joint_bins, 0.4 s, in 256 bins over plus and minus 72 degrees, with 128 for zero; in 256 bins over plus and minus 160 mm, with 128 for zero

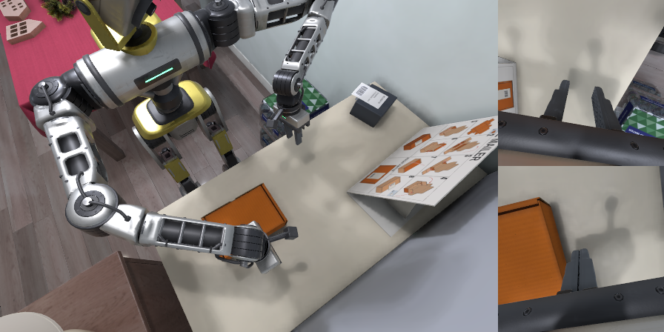R joints 88 8 -102 56 99 -67 -38, 571 -3 121, 10 20 -97, 99 -8 8, 0. L joints 94 78 -110 139 62 -73 -21, 340 275 131, 29 3 -96, -96 -4 -29, 34. Torso joints 416. Base. Camera 611 -49 800, -37 20 -91, 57 82 -5

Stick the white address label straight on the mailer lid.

128 128 128 128 128 128 128 11 131 177 124 127 120 147 89 79 127 128 128 128
